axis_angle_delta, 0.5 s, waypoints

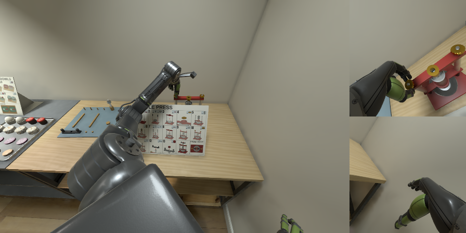R 369 -134 71, 58 0 -81, 81 -2 58, 96, tips 15 -12 123, 21 106 124, 4 106 125, -13 107 122, -28 104 102. L 491 568 240, 0 0 -100, -67 -74 0, 26, tips 15 -26 125, 24 -67 125, 6 -66 126, -10 -40 66, -21 -39 59. Base. Head 51 43. Camera 75 66 647, 46 57 -68, 78 -63 0

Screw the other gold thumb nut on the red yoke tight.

right position: -0.1 0.0 0.0; rotation: -0.11 -0.99 0.13 0.1; thumb: 0.0 0.0 0.0; index: 0.0 0.0 0.0; ring: 0.0 0.0 0.0
left position: -0.2 0.1 0.0; rotation: 0.00 0.00 -1.00 58.9; gripper: 0.6; thumb: 0.1 -1.5 -0.4; index: -0.1 0.9 -0.3; middle: 0.0 0.7 -0.4; ring: 0.0 0.0 -0.4; little: 0.1 0.0 -0.3
base: -0.1 0.0 0.0
head: -0.2 -0.1
